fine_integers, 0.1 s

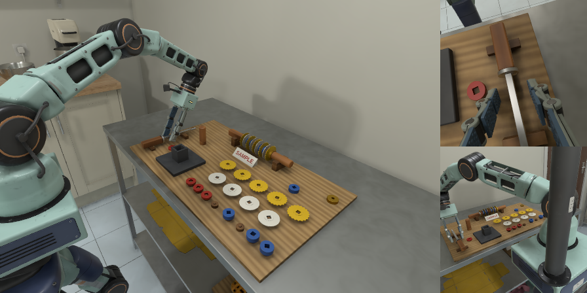R 493 282 43, -50 -1 -87, -1 100 -1, 45. Base. Camera 92 -548 510, 54 68 -50, 79 -62 1
49344,28220,4342,141,-26173,115,4539,0,0,0

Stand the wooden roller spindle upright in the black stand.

49361,28200,4366,47,-26171,90,537,-7,-4,0
